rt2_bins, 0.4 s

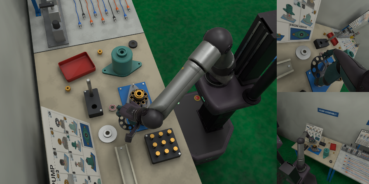R 556 145 965, -11 -6 -99, 57 -82 -1, 82, tips 15 0 124, 24 97 125, 6 97 125, -10 43 56, -22 41 51. Base. Camera 686 576 2022, -17 -46 -87, -96 28 4

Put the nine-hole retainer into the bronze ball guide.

0 96 84 160 137 116 181 78 128 128 128 128 128 128 128 128 128 128 128 128 128 128 128 128 128 128
